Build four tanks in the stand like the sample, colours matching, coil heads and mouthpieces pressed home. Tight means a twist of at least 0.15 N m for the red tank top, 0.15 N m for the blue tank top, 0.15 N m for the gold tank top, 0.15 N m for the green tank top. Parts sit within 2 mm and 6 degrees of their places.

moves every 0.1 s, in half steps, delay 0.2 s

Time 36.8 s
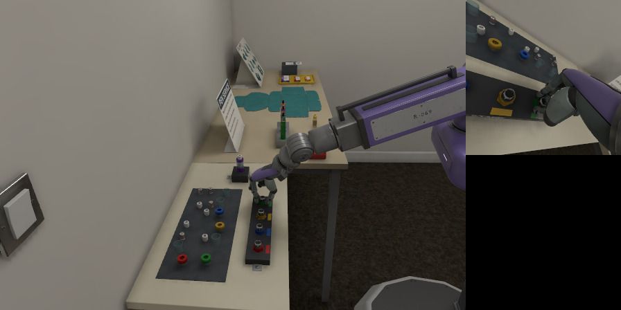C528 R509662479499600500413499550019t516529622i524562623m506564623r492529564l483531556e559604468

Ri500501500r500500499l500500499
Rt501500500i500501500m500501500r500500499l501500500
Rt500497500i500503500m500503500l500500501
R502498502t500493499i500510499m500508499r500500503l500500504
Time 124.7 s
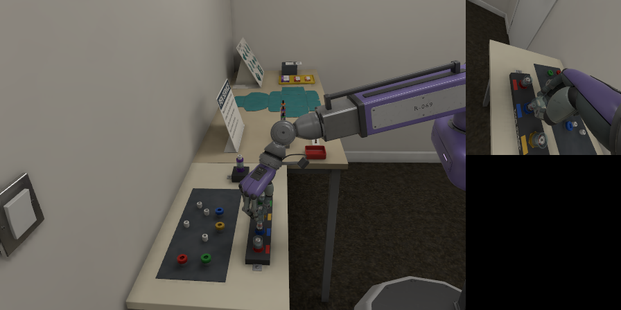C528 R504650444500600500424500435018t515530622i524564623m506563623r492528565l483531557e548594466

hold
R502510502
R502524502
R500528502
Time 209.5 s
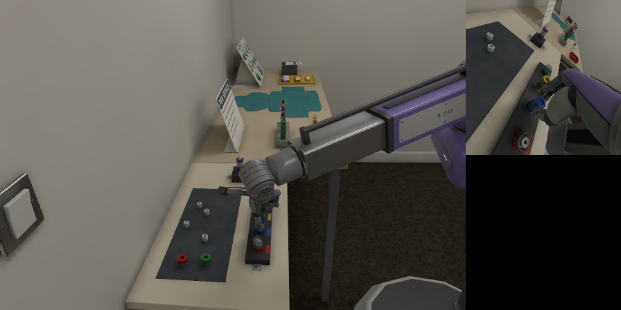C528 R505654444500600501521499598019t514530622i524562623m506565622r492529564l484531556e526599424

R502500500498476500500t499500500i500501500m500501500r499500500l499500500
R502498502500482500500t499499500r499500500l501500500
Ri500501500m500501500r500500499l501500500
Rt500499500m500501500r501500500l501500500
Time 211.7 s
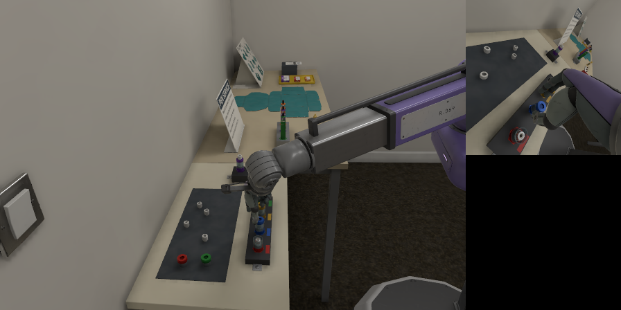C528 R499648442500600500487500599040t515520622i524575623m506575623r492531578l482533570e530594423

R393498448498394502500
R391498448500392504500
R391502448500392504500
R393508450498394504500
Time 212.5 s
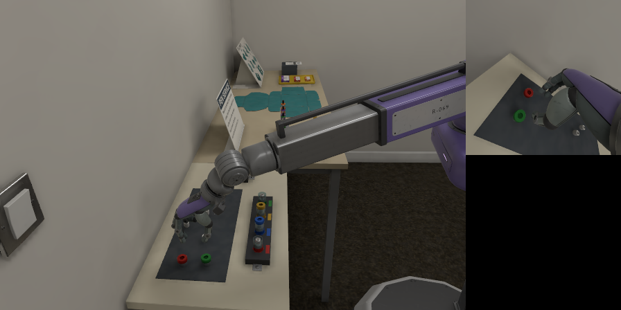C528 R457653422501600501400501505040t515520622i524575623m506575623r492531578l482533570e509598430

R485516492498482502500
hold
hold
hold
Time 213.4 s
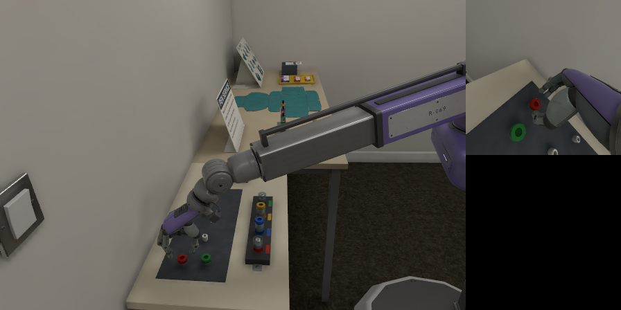C528 R452658420500600500401500488039t515520622i524575623m506575623r492531578l482533570e504603433

R502512502t500504500i500497500m500496500
R502506502t500504500i500497500m500496500
R502502500t500504500i500497500m500496500
Rt500504500i500497500m500496500
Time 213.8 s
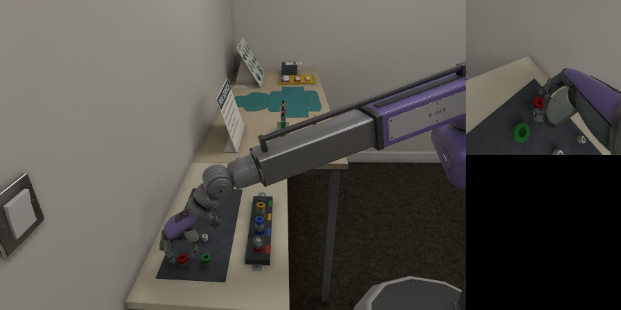C528 R452662420500600500401500489029t515526622i524570623m506569623r492531578l482533570e503606433

Rt500504500i500497500m500496500
Rt500499500i500496500m500501500
Ri500496500
Rt501506498i500499500m500497499r500500499
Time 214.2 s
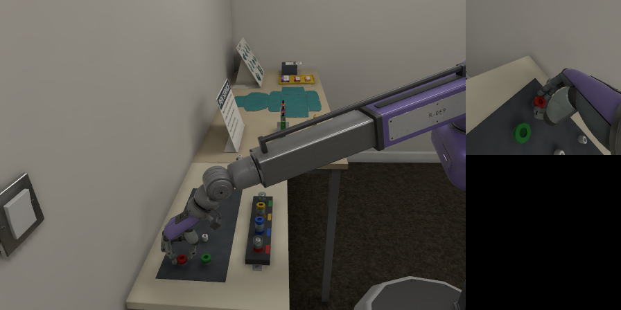C528 R452663420500600500401500489022t515529622i524567623m506565623r492531578l482533570e503607432

Rt502514496i499498499m500494498r500499496l501499497
Rt501511497i499499499m500495499l502499496
Rt501510497i499496499m500495499r500499496
R504492502500498500500i499495499r500499496l502500496
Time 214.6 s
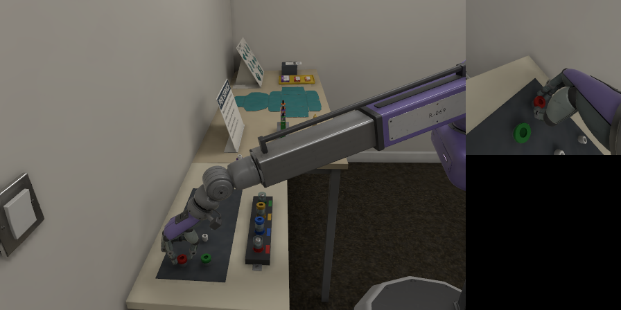C528 R452663420500600500401500489020t515530622i524566623m506565622r492531577l482532570e503607432

R504482502500496500500r500499496l501499496
R512466503500486500500m499494498r500499496l501499496
R524444505500468500500r500499496l501499496
R541434509500446500500r500499496l501500496
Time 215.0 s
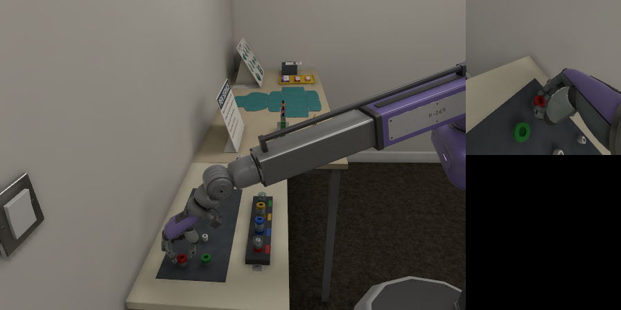C528 R452661420500600500401500487020t515531621i523567623m507565623r492530572l483531563e504604433

R557436510500422500500t500510497i500494499r500499496
R571452512500404500500t500511497m500493498r500499496l500500498
R579470513498392500500t500513496i499493499m500493497r500500496l500500498
R581486513498388500500t500514496m500492497
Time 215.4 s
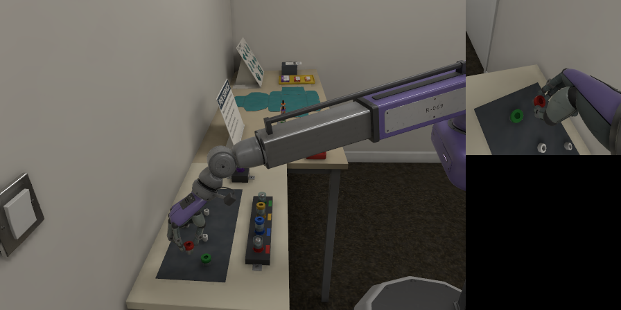C528 R459651421500600501410500456020t515531621i524567623m506565623r492529568l484531559e507596441

R583494513498384500500r500500497
R583496513498384498500
R583498515498384498500r500501497
R583498515500384498500
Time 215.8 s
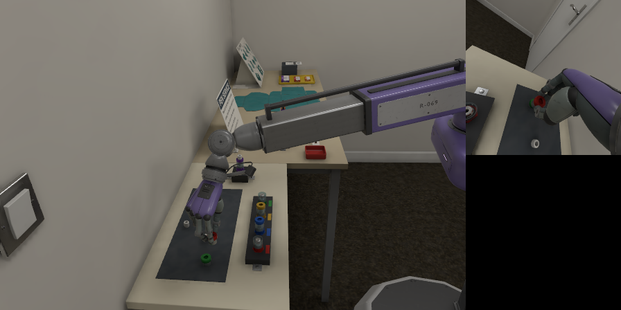C528 R477647423499600501473500404019t515531622i524566623m506564623r492528565l483531557e505593454

R583498515500386498500
R577496513500392498500
R567496512500406496500
R551498508502428496500
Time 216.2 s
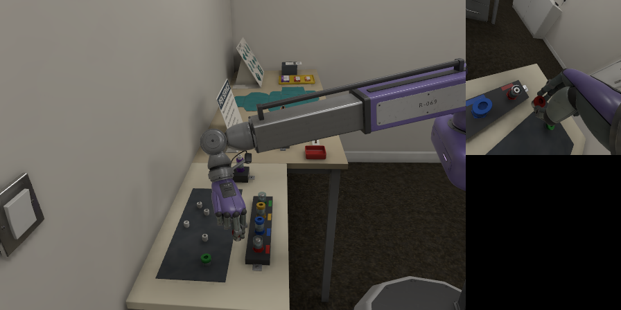C528 R492647426498600499548500412019t515531622i524566623m506564623r493529564l483531556e502593450

R536498506502452498500
R520498504502472498500
R510498503t500511496i499494498m500494497r499500499
Rt499509497i499496499m500495498
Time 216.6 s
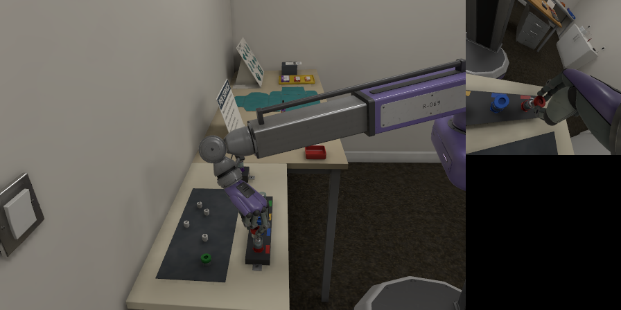C528 R501647427499600499581500442019t515531622i524566623m506564623r493529564l483531556e502593444

hold
hold
Rt500509497
hold
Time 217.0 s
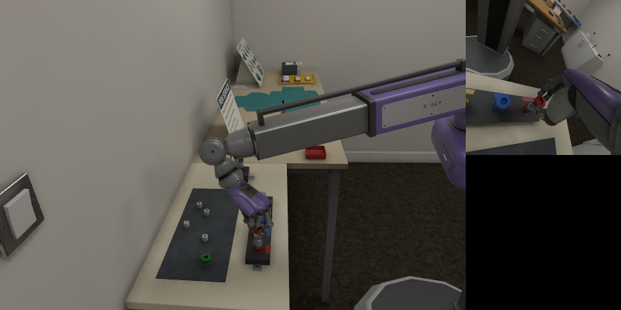C528 R502647427500600500583500444020t514530622i523566623m506564623r492529564l483530556e502593443

hold
R502500500498500500500
R502504502496500500500
R502508502496500502500
R500508502496500502500
R500510502
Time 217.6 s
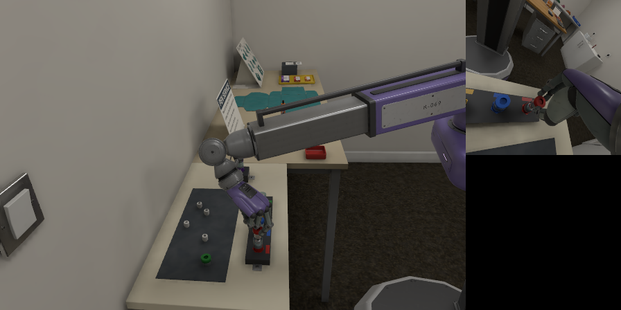C528 R502648427500600499583499444020t514530622i523566623m506564623r492529564l483530556e502595444

R502510502
R502510502
R502508500
R502510500
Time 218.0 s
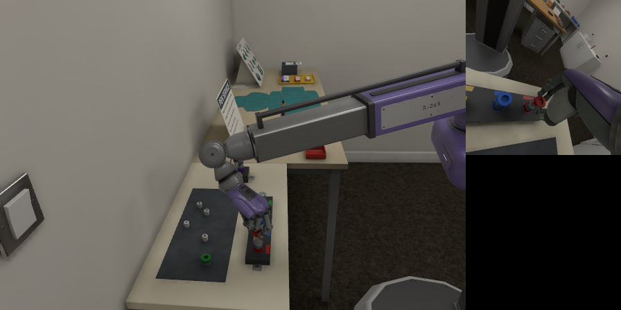C528 R502650427500600497583499444020t514530622i523566623m506564623r492529564l483530556e501596445

R504510500
R502506502
hold
R502498502
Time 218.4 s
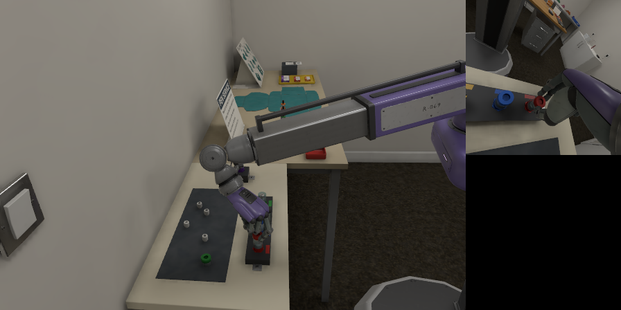C528 R502653427500600497583499444020t514530622i523566623m506564623r492529564l483530556e501598445

hold
hold
R502498500502524500500
R502500498504552498500
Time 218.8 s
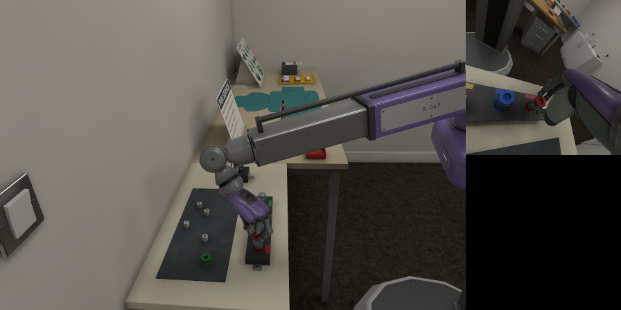C528 R502653427500600497583499444020t514530622i523566623m506564623r492529564l483530556e501599445

R502500500504584498500
R502500502502604500500t502511497i500495499m500493497
R502498504500614500500t503512497i500494499m500492497
R504498504500618500500t503514496
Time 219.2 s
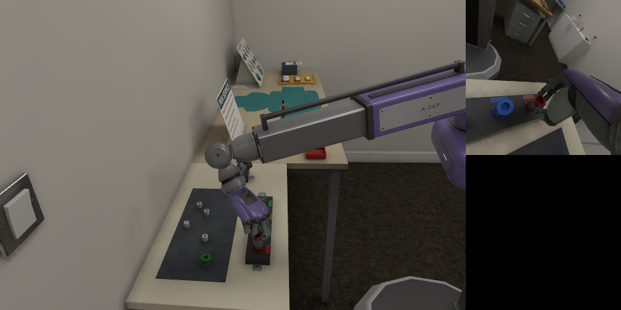C528 R502653427500600500562500421020t513530622i523566623m506564623r492529564l483530556e506599450

R504500502500618502500
R504500502500618502500i498493498
R504500502500618502500
R504500502500616502500
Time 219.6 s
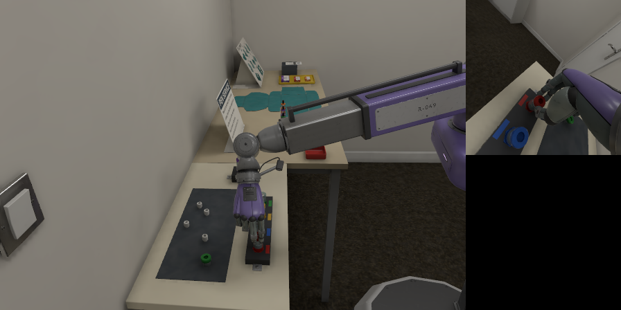C528 R502653427501600501488501401019t514531622i524566623m506564622r492529564l483530556e526598457

R504498502500612504500
R504498500500606504500
R504498500502602502500
R504500498502600500500
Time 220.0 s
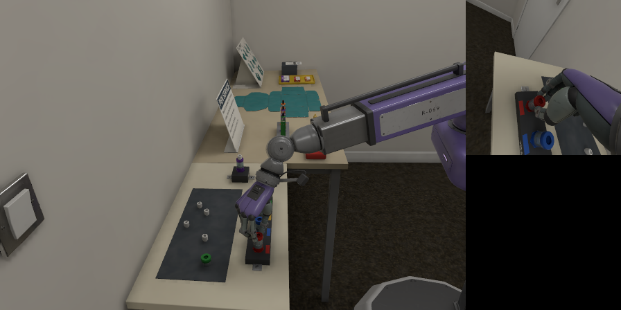C528 R502653428501600499416500446019t514531622i524566622m506564622r492529564l483530556e549597448

R504500498502604502500
R502500500502608502500
R502498500502612502500
R500498500502616500500
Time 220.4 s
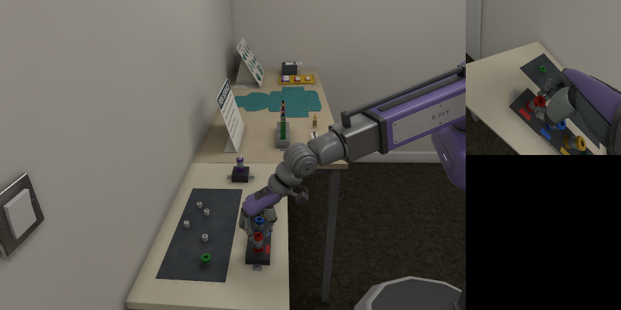C528 R503654427501600499400501503019t514531622i523566622m506564622r492529564l483530556e554597438

R500498500502618498500
R500500498502618498500t504513496
R502500498502620498500
R500498500502618498500
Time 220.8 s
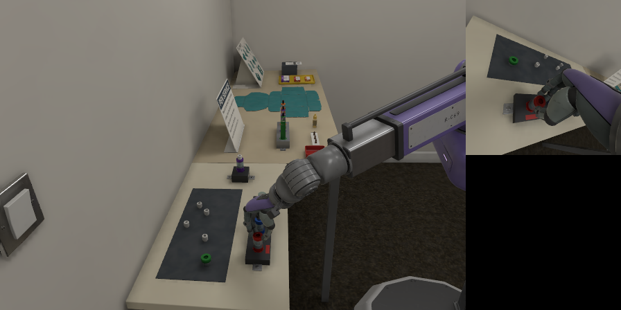C528 R503653427500600498431501572019t514531622i523566622m506564622r492529564l483530556e547598420

R500498500502618496500
R500498500502618496500
R500498500500612496500
R498498500500592496500
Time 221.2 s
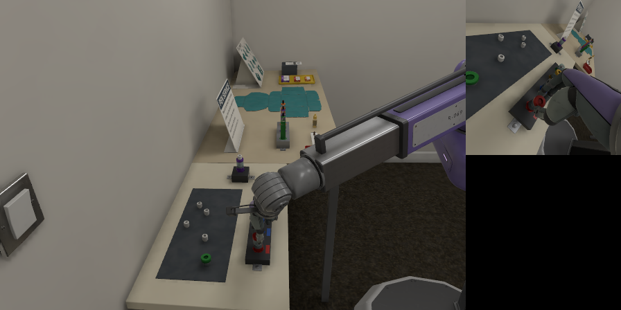C528 R503653427499600499504501600019t515531622i523566622m506563622r492529564l483530556e529598410

R500498500500566496500
R500498502500534498500
hold
hold
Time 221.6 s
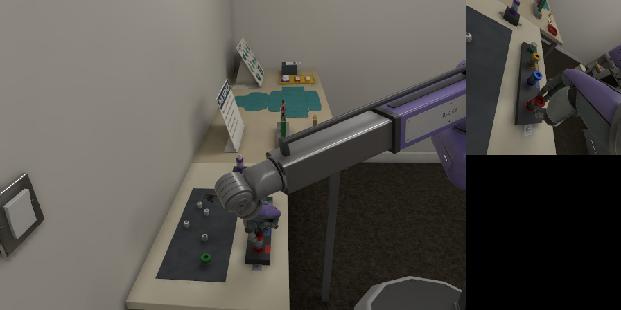C528 R502653427499600500563501578019t515531622i523566622m506563622r492529564l483530556e512599412

Rt501511496i499494499m500494498l500500501
R502496502t501505499i500498500m500498499l500500501
Rt500499500i500501500m500501500r501500500l501500500
R502496502500496500500r501500500l501500500
R502496502500476500500t500499500i500501500r499500500
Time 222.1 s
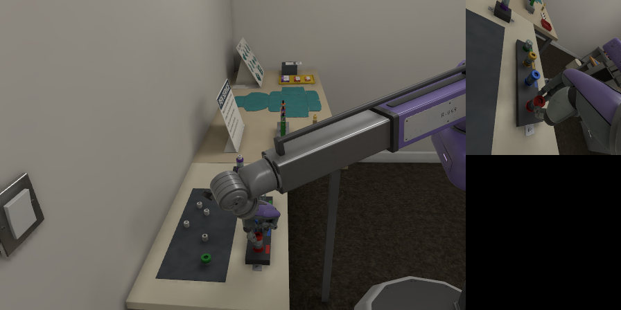C528 R502653427500600500567500575021t515530622i524567623m506564623r492529564l483530556e510598412

R502496502500452500500i500501500m500501500r499500500
R502498502500420500500t500498500i500502500m500502500
R502498502500400502500t500496500i500504500m500504500
R502498502500386502500i500503500
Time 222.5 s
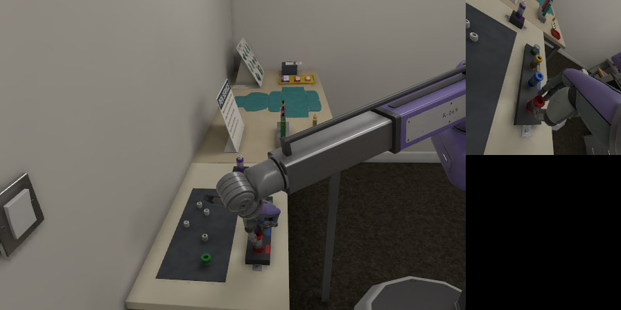C528 R502653427500600499542501591024t515528622i524568623m506566623r492529564l483530556e517598410

R502496500502384502500i500501500l500500501
R502498502502386502500t500498500m500502500r500500505l500501505
R504498502500386502500m500502500r499501510l500499507
R504498502500384502500l500501509
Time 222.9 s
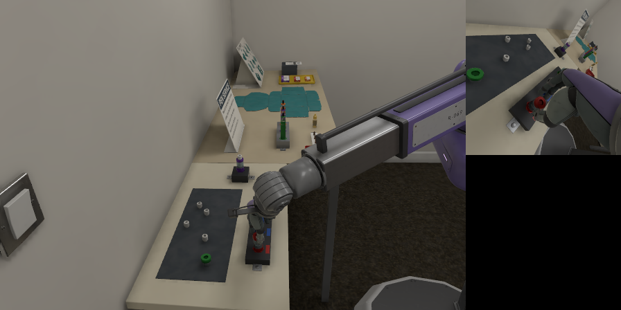C528 R502653427500600500476500597030t515525622i524571623m506569623r492529565l483530557e532598411

R504496500500384502500r500501506l500501505
R502498502498384502500r500501503l500502506
R502498502498386502500r500501503l500502505
R502498502498392504500l500501504
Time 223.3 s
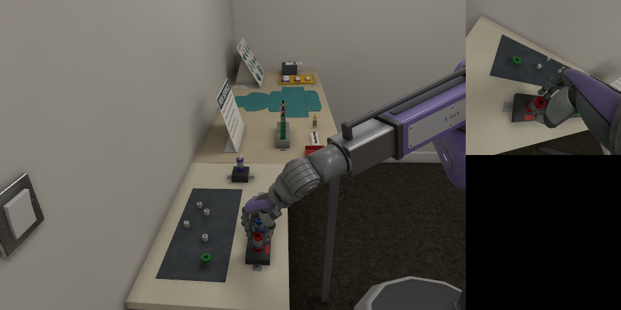C528 R502653427501600500410501543032t515524622i524571623m506571623r492530575l482531566e551597427

R502498502498396504500
R500498504498398502500l500500502
R500496504498400502500
R500496502496398500500
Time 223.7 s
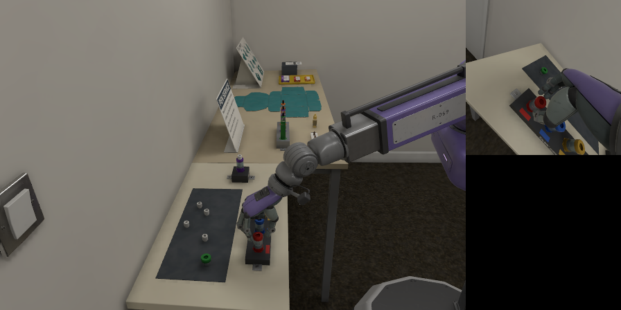C528 R503653427500600501402501481032t515524622i524571623m506571623r491531578l482532569e553597440

R500496502496392500500
R500498502496386500500
R500498500498384500500
R500498500498384500500
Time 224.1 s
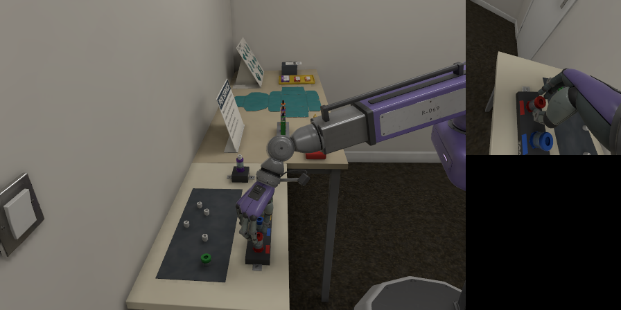C528 R502653427500600501446501416032t515524622i524571623m506571623r491531578l482532570e539597455

R500496502498384498500
R500496502498382498500
R500496500498384498500
R500498500500384498500
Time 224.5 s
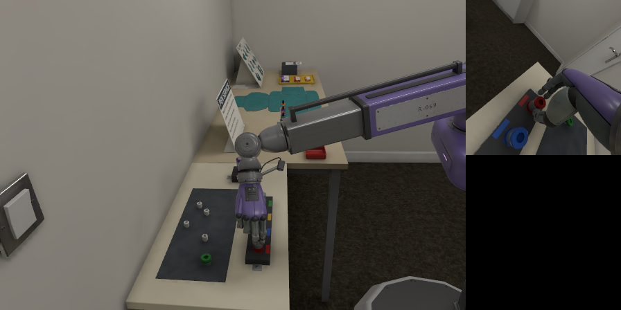C528 R502653427498600500521501402032t515524622i524571623m506571623r491531578l482532570e518598456

R502498502500384496500
R502496502500392496500
R502496500500412498500
R500496500502440498500
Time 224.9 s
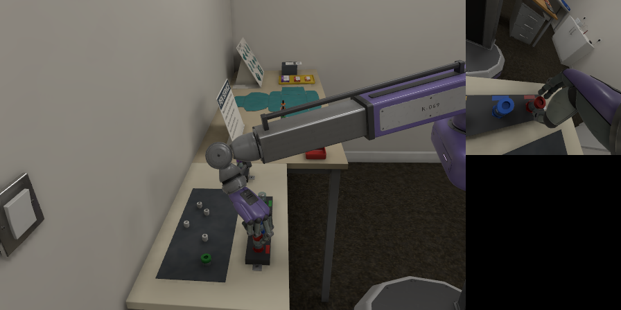C528 R502653427499600499578500438032t515524622i524571623m506571623r491531578l482532570e505598447

R502496500502470498500
hold
R502498502
R502498502500500500500
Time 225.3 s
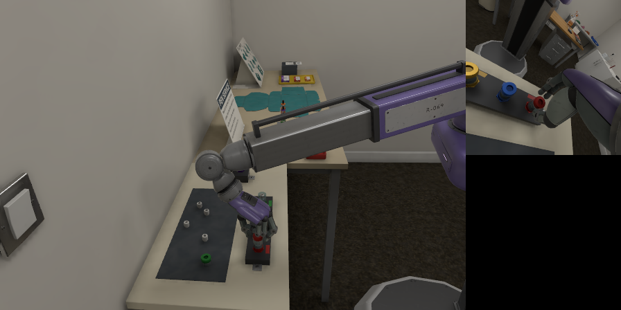C528 R502653427500600500595500469032t515524622i524571623m506571623r491531578l482532570e499598437

hold
Rt500502499m500499500
Rt500506499i500497500m500496500
Rt500505500
Ri500497500m500496500
Rt500503500i500497500m500496500
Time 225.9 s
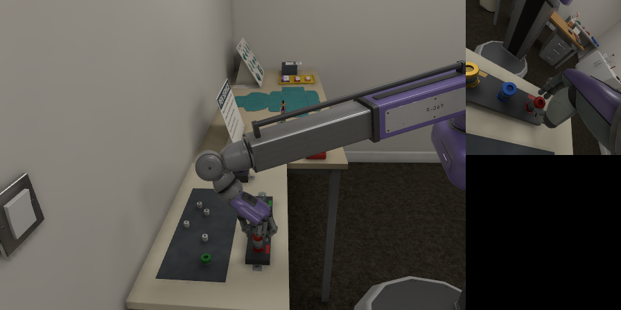C528 R502653427500600500595500469027t515527622i524569623m506568623r491531578l482532570e499598437

Rt500499500i500497500m500496500
Ri500497500m501500500
Ri500496500
Ri500496500m500501500
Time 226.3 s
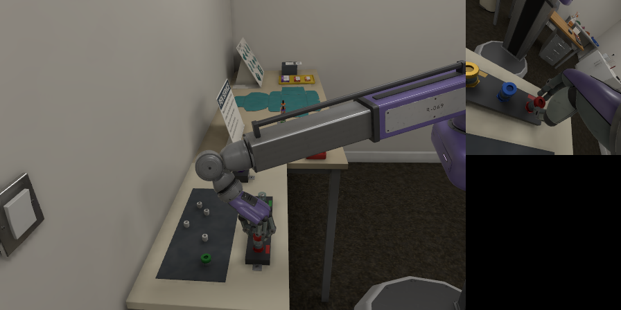C528 R502653427500600500595500469023t515527622i524566623m506565623r491531578l482532570e499598437

Rt501503500i499500500m500499500
Rt501508498i499498499m500496499r500500498l501500499
Rm500496499r500499496l501499496
Rt501508498i500496499l502499496
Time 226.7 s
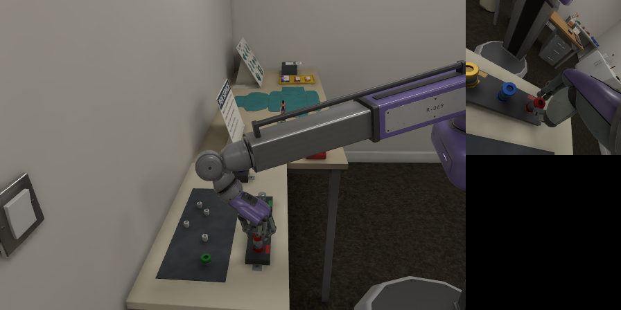C528 R502653427500600500595500469022t515527622i523565623m506565623r491531578l482532570e499598437

R502498502500504500500t500508497m499496498r500499496l502499496
R502500502500508500500t501510497i499495499m499495498r500499496l502500496
R502500502500524500500r500499496l501499496
R502500500500542500500t501510497i499494498m500494498r500499496l501499496
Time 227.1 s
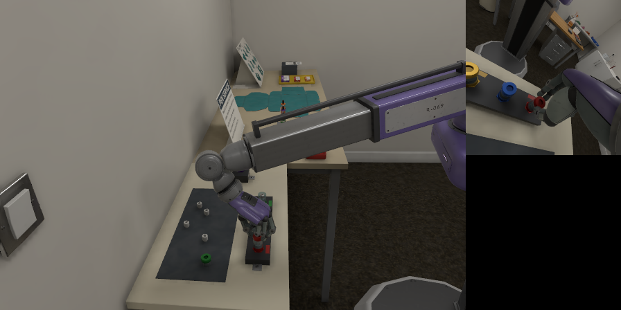C528 R502653427500600500595500469020t515529622i524564623m506565623r492530575l483531566e499598437

R502500500500572502500t501511497r500499496l500500497
R502500500500596502500t501512497i499493499m500493498r500499496
R502500502498610500500t502514496i499493499r500499496l500500498
R502500502498616500500r500499496l500500498
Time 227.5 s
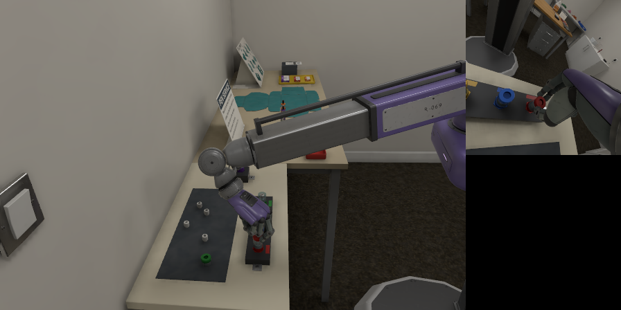C528 R502653427500600500578501437019t514529621i524564622m506564622r492529570l484530560e505598447

R502500502498616500500r500500496
R502500502500616502500i499493498l500501499
R502500500500616502500
R502500500500616502500
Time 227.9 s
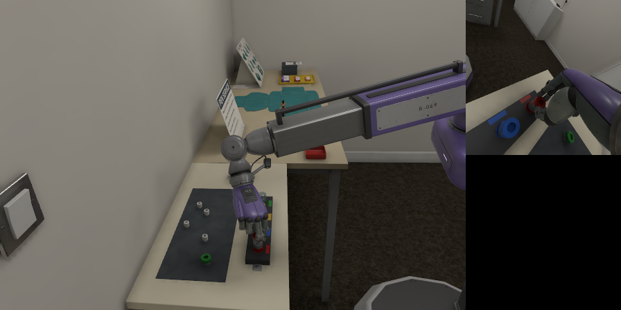C528 R502653427501600500521500402019t514530622i524564623m506564623r492528566l483530558e517598456

R502500502500616502500r500501498
R502500502500614502500
R504500502500610502500
R504500500502604502500
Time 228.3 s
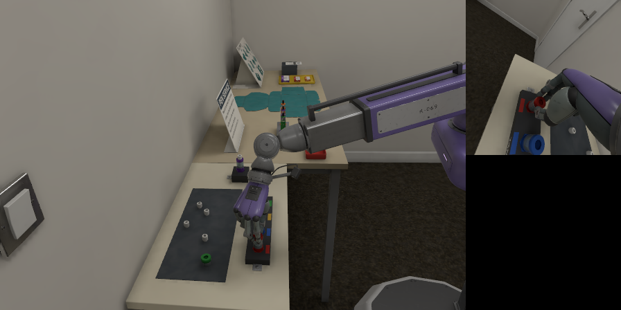C528 R502653427501600500446501416019t514530622i524563623m506564623r492528565l483531557e538598455

R502500500502602502500
R502500500502600502500
R502500500502600502500
R502500500502608500500
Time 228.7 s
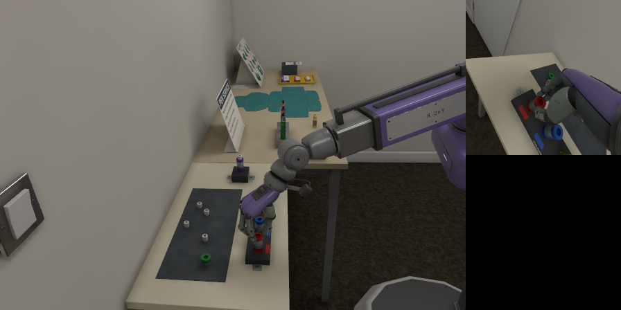C528 R502653427501600499403501474019t514530622i524564623m506564623r492529565l483531557e551597444

R500500500502614500500
R500500502504616500500
R500500502504616500500
R502500502502616498500
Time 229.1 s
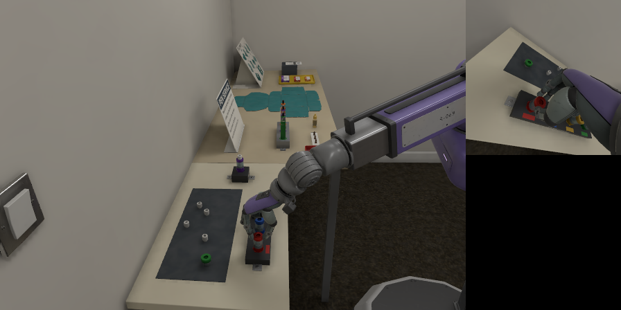C528 R502653427500600498410501544019t514530622i524564623m506564623r492529565l483531557e552597428

R502500500502616498500
R500500500502616498500
R500500500502616498500
R502500500500616496500
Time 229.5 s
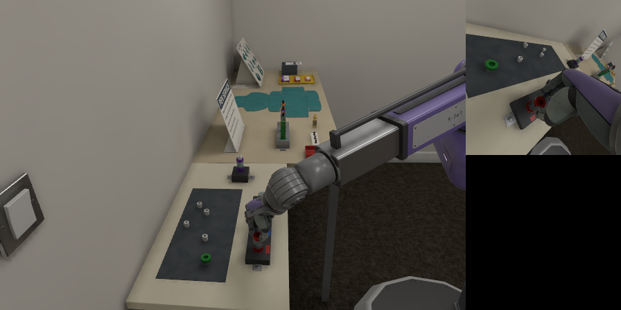C528 R502653427499600499467501594019t514530622i524564623m506564623r492529565l483531557e538598413

R502500502500608496500
R500500502500590496500
R502498500500564498500
R502498500500534498500t504513495m500493497r500500498l501500500
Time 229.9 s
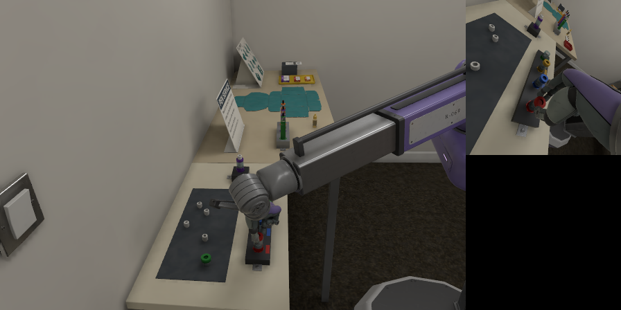C528 R502653427499600500542501591019t514530622i524564623m506564623r492529565l483531557e518598410

hold
hold
hold
R502498502t502512497m500494498
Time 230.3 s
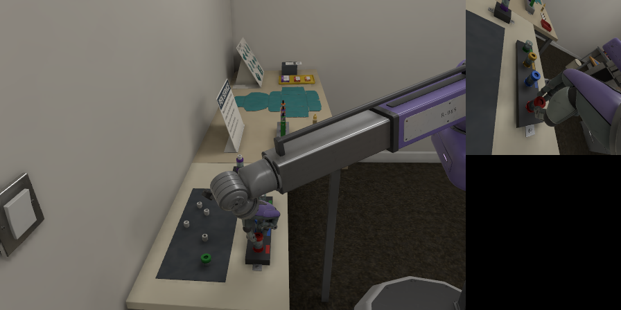C528 R502653427500600500567500575019t515530621i524564623m506564622r492529564l483531556e510599412

Rt501505499i499497499m500498499r500500499
Rt499500500i500501500m500501500r500500501
R502498502498496500500t500500499r499500500
R502496502498476500500t500499500i500501500m500501500r500500499
R502496500500452500500i500501500m500501500r500500499
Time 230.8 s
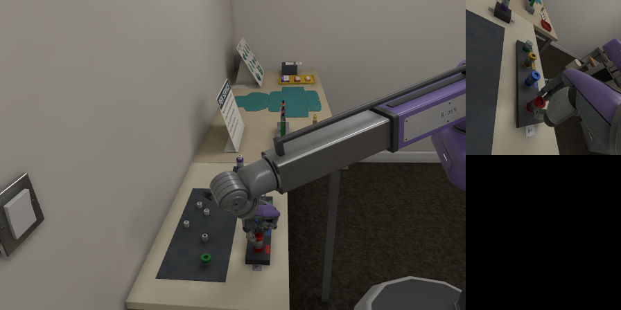C528 R502653427500600500566500575021t515528622i524565623m506565622r493529565l483531556e510599412

R502496500500422502500t500498500i500502500m500502500
R502498500500400502500t500497500i500503500m500503500
R502498502500388502500
R502498500502384502500t500499500i500502500m500503500r500500503l500499503
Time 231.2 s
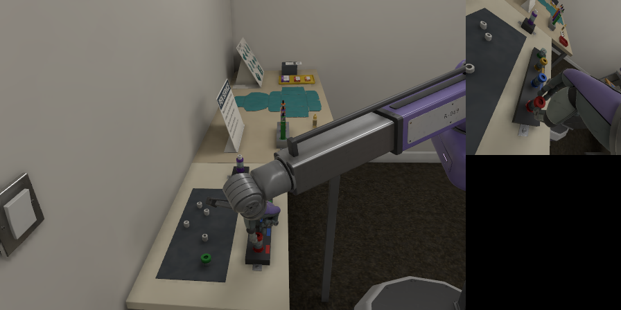C528 R502653427500600499533501594025t515527622i524567623m506567623r493529564l483531556e517598410

R502498502502384502500t500499500i500502500m500503500r500499505l499500509
R504498502500386502500i500502500r499501509l499500507
R504498502500384502500
R504498500500384502500l500502507
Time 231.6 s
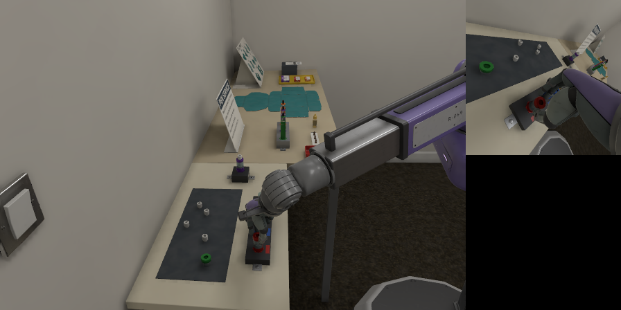C528 R502653427501600500449501586030t515524622i524570623m506571623r492528570l482530563e541598415

R502498502498384502500r499502505
R502498502498386502500r500501503l500501502
R502496504498390504500r500501502l500501502
R502496502498396504500l500501502
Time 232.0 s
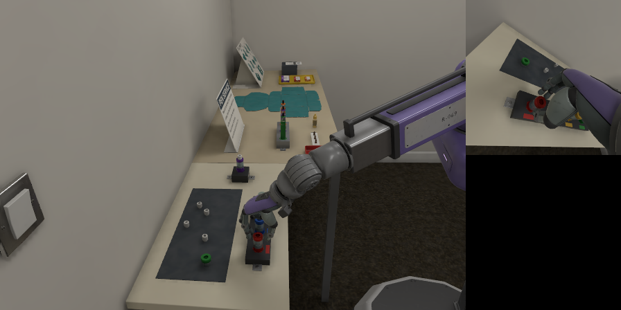C528 R502653427502600500406501534031t515524622i524570623m506571623r491530577l482532568e551597427

R500496502498400502500
R500498502498400502500
R498498504496398500500
R500498502496392500500
